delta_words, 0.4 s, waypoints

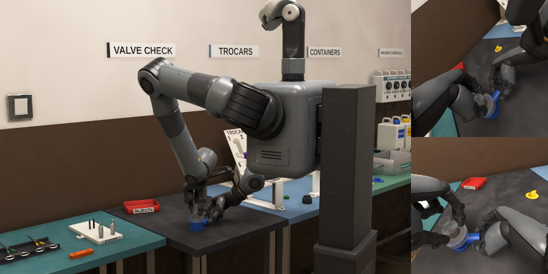R 1 554 1701, -53 69 -50, -52 21 83, 6, tips 17 31 123, 25 62 125, 6 45 64, -14 43 56. L -32 505 1667, 1 100 1, 40 0 -92, 24, tips 16 -27 123, 25 -66 124, 6 -69 124, -14 -43 56. Base. Camera 574, 0 15 99, 100 1 0

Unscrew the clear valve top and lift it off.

R left 1 down 1 near 1 tipaway 0 close 6t504516495i499482493m500500500r500500500 L left 1 down 3 near 3 ccw 14 tipleft 1 open 2t500501500i500499500m500499500r500500500 B500500500
